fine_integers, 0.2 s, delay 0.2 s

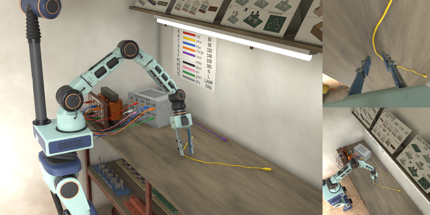R 564 -170 38, -1 -38 -92, 100 -1 -1, 42. Base. Camera -510 -1988 966, 43 84 -31, 89 -46 -1
56407,-16988,3814,20218,19977,-4104,4242,0,0,0

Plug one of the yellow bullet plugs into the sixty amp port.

56408,-16145,8355,20205,19984,-4106,4242,-2,-1,0
